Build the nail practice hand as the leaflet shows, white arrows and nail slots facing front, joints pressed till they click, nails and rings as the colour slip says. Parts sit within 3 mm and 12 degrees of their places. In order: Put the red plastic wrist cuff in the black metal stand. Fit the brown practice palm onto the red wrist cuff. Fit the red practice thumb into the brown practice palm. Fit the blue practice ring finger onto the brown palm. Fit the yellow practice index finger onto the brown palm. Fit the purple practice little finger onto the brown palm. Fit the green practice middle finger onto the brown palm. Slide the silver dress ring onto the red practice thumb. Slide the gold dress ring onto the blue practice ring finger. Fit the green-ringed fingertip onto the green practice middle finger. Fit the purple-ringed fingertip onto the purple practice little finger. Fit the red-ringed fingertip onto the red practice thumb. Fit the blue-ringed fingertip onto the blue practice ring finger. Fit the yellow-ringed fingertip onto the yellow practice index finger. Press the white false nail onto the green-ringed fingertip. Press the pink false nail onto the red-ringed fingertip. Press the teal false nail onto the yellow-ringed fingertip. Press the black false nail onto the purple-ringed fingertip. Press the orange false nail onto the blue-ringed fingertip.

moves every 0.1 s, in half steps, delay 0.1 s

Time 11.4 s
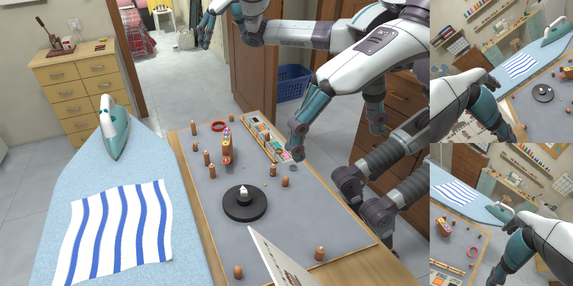C537 R504565478500600500402500478119t521487652i530630654m506630655e542583570 L540564333500600501598500521119t521513652i530370654m506370654e622595287

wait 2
R500502500 L500502500
Re504496505 Le507496499
Re508494506 Le512492498
Re509490508 L500500500e516490497
Re510490509 Le517490499
Re512488511 Le520488499
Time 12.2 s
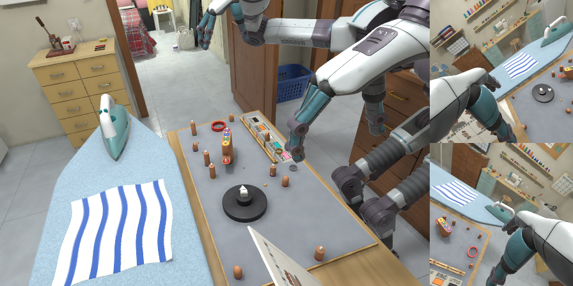C537 R504565478500600500402500478119t521487652i530630654m506630655e544582572 L540564333500600501598500521119t521513652i530370654m506370654e625593287

Re513486510 Le524484498
Re515486511 Le526482497
R500502500e516484513 Le529480497
Re517482514 L500502500e529478497
Re518478516 Le532476497
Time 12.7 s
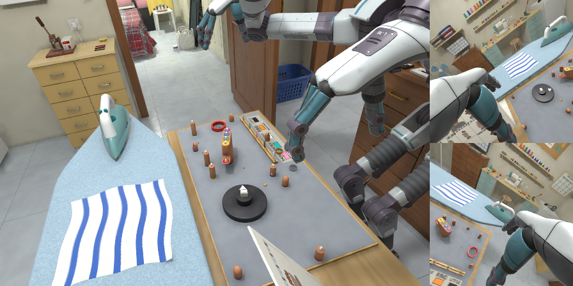C537 R504565478500600500402500478119t521487652i530630654m506630655e547577575 L540564333500600501598500521119t521513652i530370654m506370654e631588286

Re518478516 Le532474497
Re518478516 Le532474497
Re517478514 Le530474499
R500502500e519478513 Le530474499
Re520474515 Le530470499
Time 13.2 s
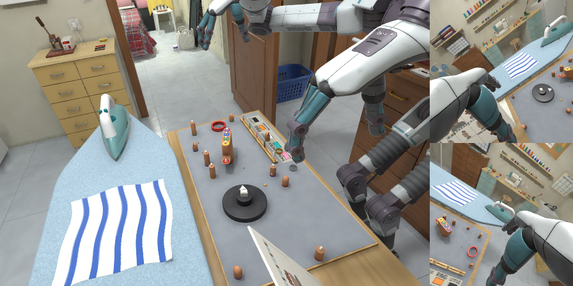C537 R504565478500600500402500478119t521487652i530630654m506630655e552572578 L540564333500600501598500521119t521513652i530370654m506370654e639581286

Re520474515 Le530468499
Re519474513 Le530468499
Re519474513 Le528468500
Re519474513 Le528468500
Re519474510 L500500500e527468501
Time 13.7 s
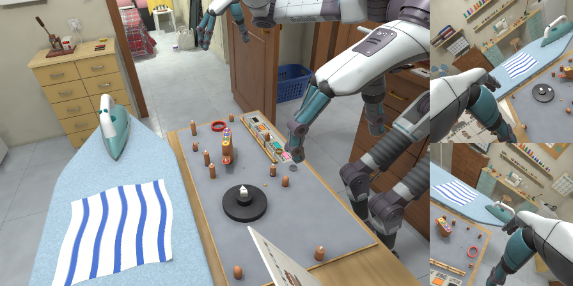C537 R504565478500600501402500478119t521487652i530630654m506630655e557565581 L540564333500600501598500521119t521513652i530370654m506370654e646573285

Re520472512 Le528464500
R500498500e520470512 L500498500e527464501
Re520468512 Le527464501
Re519470510 L500498500e525466502
Re516476507 Le520472502
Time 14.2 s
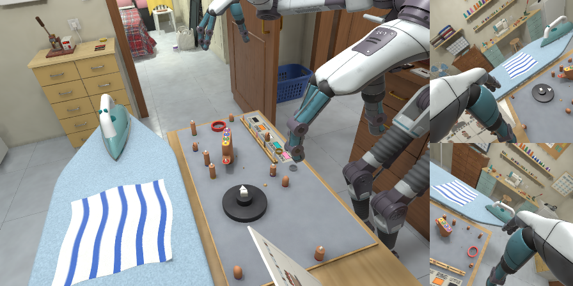C537 R504565478500600501402500478119t521487652i530630654m506630655e561557584 L540564334500600501598500521119t521513652i530370654m506370654e653565285

R500500500e512482505 L500498500e514480501
R500498500e508488504 Le511484501
Re505490503
hold
hold
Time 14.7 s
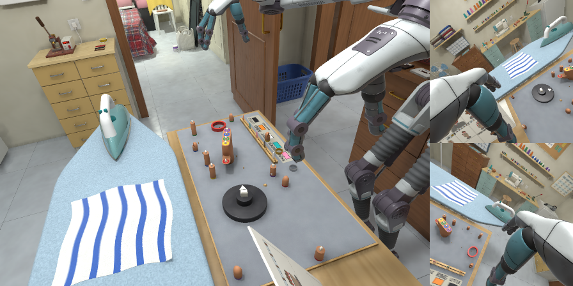C537 R504565478500600500402500479119t521487652i530630654m506630655e563554585 L540564334500600501598500521119t521513652i530370654m506370654e655561286

hold
hold
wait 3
Li502500500m501500500
Li503500500m502500500
Li503500500m503500500
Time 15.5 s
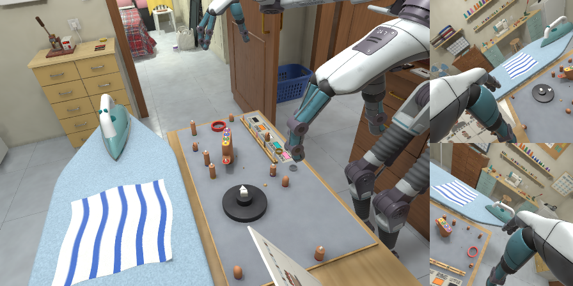C537 R504565478500600500402500479119t521487652i530630654m506630655e563554585 L540564333500600501598500521119t521514652i532371654m507370654e655561286

hold
hold
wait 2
R494500518496496498500 L494508518500502500500t500499500i500504501m500501500
R488500539492492499500 L485518538500504500500t500496501i500507501m500505500
R481504565486488496500 L474530566500508500500t500493501i500510501m500508500
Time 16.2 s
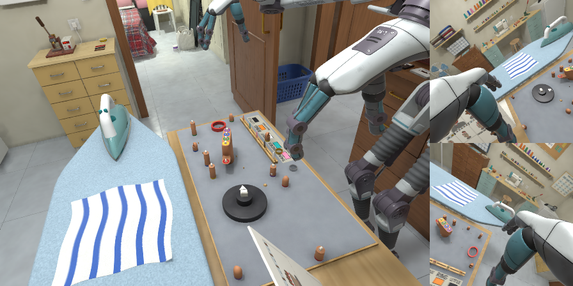C537 R503565481501600498403500476119t521487652i530630654m506630655e567554589 L539566337500600501598500520118t521512652i533375655m509372654e653563287

R477510582482484494500 L465536583500510500500t500490501i500510500m500510500
R473520593479482494500 L461542594499510498500t500489501i501510500m500511500
R473530593479482494500 L461544594499510498500t500489500i501510500m500511500
R475538586481484493500 L461546594498512501500t500490500i500510500m500511500
R476544574482486494500 L463546593500512500500t500489500i500509500m500511500
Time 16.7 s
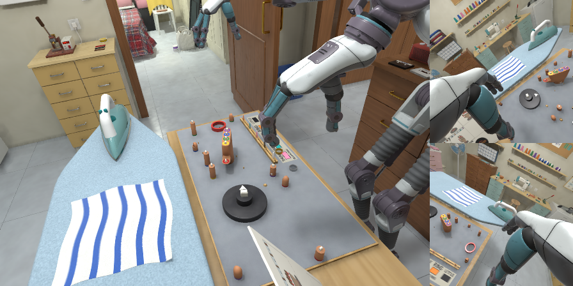C537 R498569500507599485407501463119t521486652i530630654m506630655e588551606 L531575357501600501599499512088t522497653i534390655m509387654e635575295

R482538557486490496500 L463546593500512500500t500496500i500504500m500505500
R486528540490494498500 L460544593500510500500t500497500i500502500m500505500e436534545
R494516521 L460544593501510502500t500497500
R498506507499498498500 L463544593501510502500
L466548593500512500500i500502500
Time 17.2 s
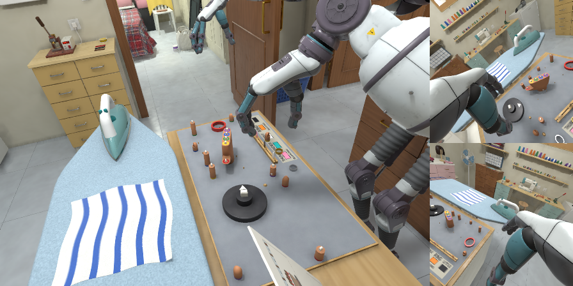C537 R495577511511597477410500456119t521486652i530630654m506630655e595549610 L522586382500600501600500502072t522489653i534396655m509397654e618584308

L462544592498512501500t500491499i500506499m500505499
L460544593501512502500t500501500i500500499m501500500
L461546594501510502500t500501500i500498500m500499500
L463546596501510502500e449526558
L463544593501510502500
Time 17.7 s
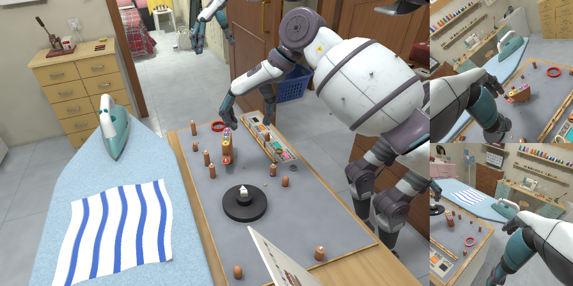C537 R495577510512597477410500456119t521486652i530630654m506630655e595549610 L513598406501600500600499492069t521487653i534397654m509398654e604592323

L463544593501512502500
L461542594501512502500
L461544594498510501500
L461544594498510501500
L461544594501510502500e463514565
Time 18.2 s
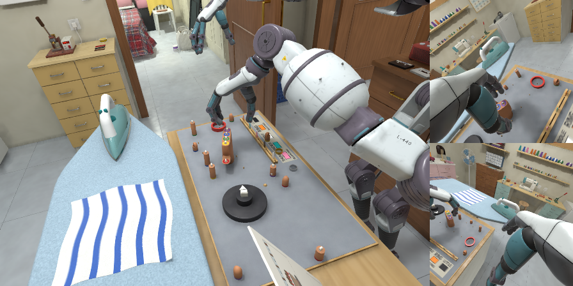C537 R495577510512597477410500456119t521486652i530630654m506630655e595549610 L503610430501600500598499483069t521487653i534397655m509397654e592598341

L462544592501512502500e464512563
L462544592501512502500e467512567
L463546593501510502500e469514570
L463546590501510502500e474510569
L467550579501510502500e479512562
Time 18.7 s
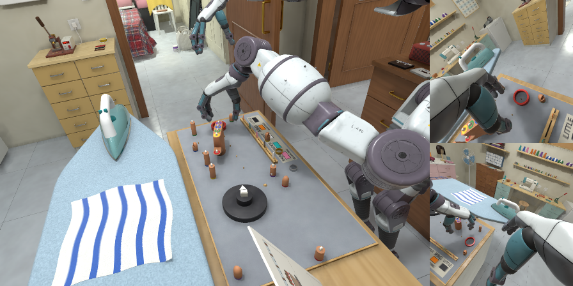C537 R495577510512597477410500456119t521486652i530630654m506630655e595549610 L494621454501600500596499473069t521487653i534397655m509397654e583600359

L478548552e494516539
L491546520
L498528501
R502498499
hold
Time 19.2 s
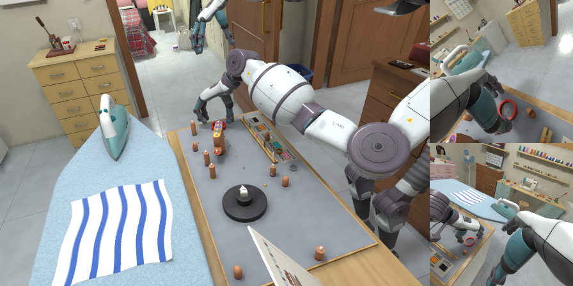C537 R495577510512597477410500456119t521486652i530630654m506630655e595549610 L491631464501600500595499470069t521487653i534397655m509397654e582603365

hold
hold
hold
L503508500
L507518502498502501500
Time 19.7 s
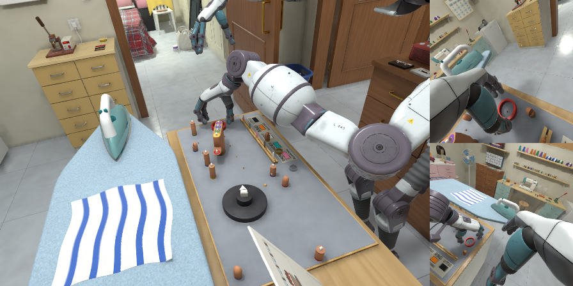C537 R495577511512597477410500456119t521486652i530630654m506630655e595549610 L491631464500600500595500470069t521487653i534397655m509397654e583604365

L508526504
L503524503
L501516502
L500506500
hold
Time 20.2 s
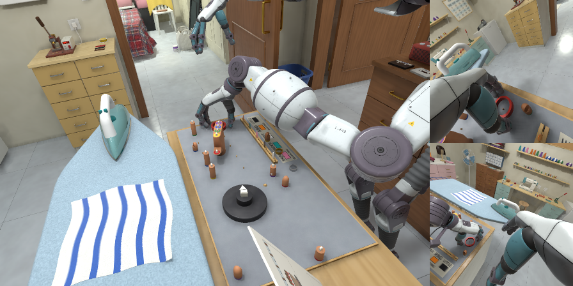C537 R495577511512597477410500456119t521486652i530630654m506630655e595549610 L492636464500600500595500469069t521487653i534397655m509397654e584606365

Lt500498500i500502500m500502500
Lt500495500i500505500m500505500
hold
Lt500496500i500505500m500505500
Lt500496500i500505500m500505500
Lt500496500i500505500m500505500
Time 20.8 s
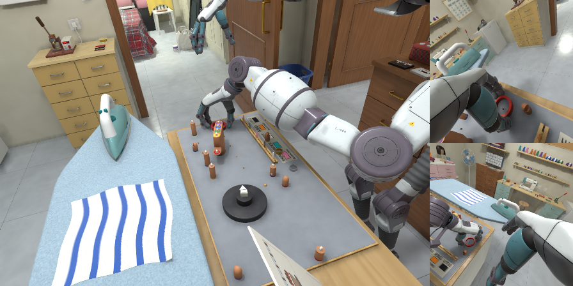C537 R495577511512597477410500456119t521486652i530630654m506630655e595549610 L492636464500600500595500469057t522481653i534404655m509404654e584606365

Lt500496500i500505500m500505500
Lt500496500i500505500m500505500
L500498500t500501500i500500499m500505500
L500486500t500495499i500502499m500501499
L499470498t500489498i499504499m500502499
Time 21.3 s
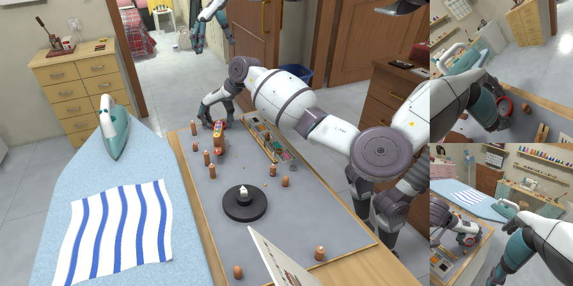C537 R495577511512597477410500456119t521486652i530630654m506630655e595549610 L492635464500600500595500469052t522481653i534407654m509409655e584605365

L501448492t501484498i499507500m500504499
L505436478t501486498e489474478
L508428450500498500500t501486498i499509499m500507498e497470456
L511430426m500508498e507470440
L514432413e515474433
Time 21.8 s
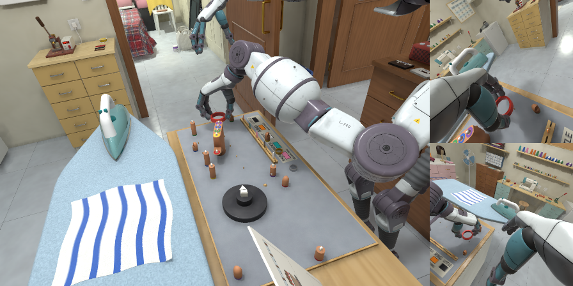C537 R495577511512597477410500456119t521486652i530630654m506630655e595549610 L493619455499600500595501470049t522478653i534407655m509408654e583599357

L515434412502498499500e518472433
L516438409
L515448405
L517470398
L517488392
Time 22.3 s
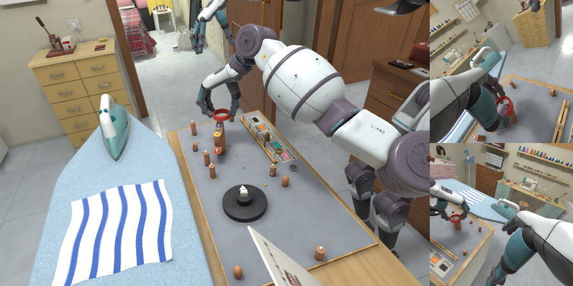C537 R495577511511597477410500456119t521486652i530630654m506630655e595549610 L496606431499600500596501471049t522478653i534408655m509409654e590594339

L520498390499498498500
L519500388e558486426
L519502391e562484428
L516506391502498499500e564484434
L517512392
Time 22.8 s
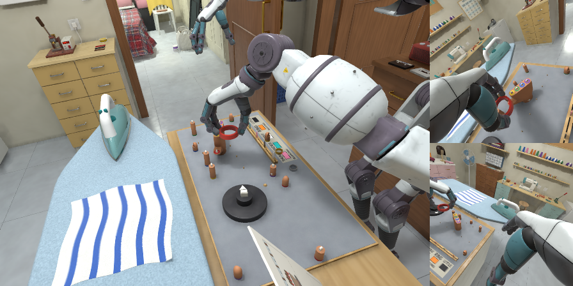C537 R495576511511597477410500456119t521486652i530630654m506630655e595549610 L501606403500600500596501472049t522478653i534408655m509409654e605591321

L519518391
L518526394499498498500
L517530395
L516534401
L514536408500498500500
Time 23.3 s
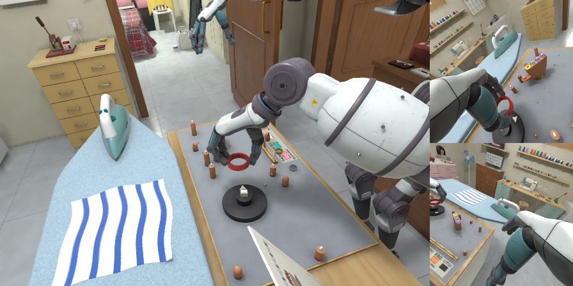C537 R495577511511597477410500456119t521486652i530630654m506630655e595549610 L505612376500600500596500473049t522478653i534408655m509409654e622589308

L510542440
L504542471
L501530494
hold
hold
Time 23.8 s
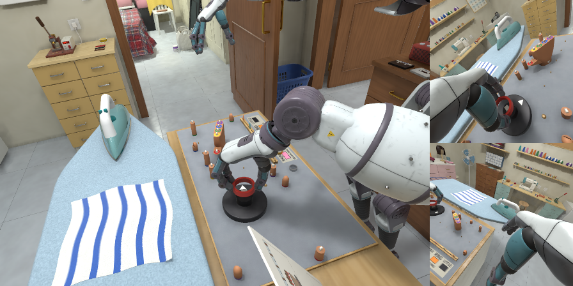C537 R495577511512597477410500456119t521486652i530630654m506630655e595549610 L506620368500600501597500474049t522478653i534408655m509409654e629590305

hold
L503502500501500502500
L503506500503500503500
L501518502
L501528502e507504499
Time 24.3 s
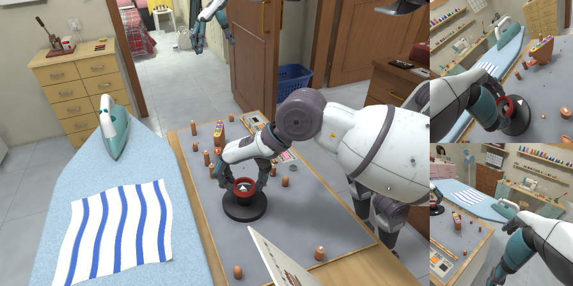C537 R495576510512597477410500456119t521486652i530630654m506630655e595549610 L506622368499600502597502474049t522478653i534408655m509409654e630590305

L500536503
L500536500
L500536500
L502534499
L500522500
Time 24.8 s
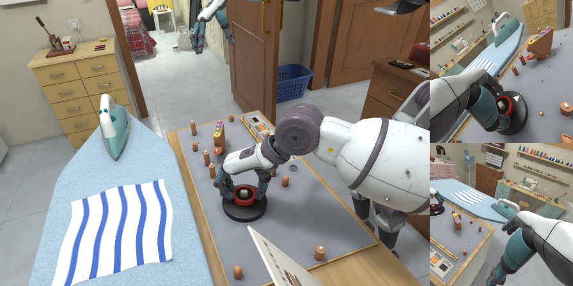C537 R495577511512597477410500456119t521486652i530630654m506630655e595549610 L506631368499600502597501474049t522478653i534408655m509409654e632593306

hold
hold
hold
Lt500493499i500504499m500503499
Lt499500500i500501500m500501500
Lt500501500i500499500m500499500
